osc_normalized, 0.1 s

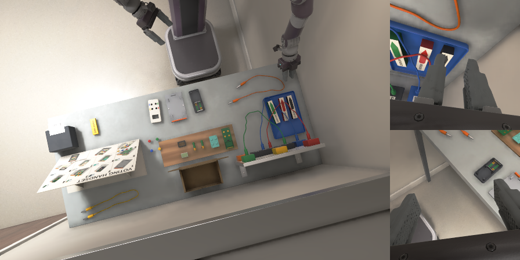R 264 -194 288, 53 57 -63, 82 -52 23, 94. L 546 357 95, 56 10 -82, -18 98 0, 26. Base. Camera 797 -205 1396, -8 3 -100, 24 97 1

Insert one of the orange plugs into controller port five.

[0.000, 0.000, 0.000, 0.000, 0.000, 0.000, -1.00, -0.022, -0.022, 0.001, 0.002, 0.000, -0.040, 0.45, 0.000, 0.000, 0.000]
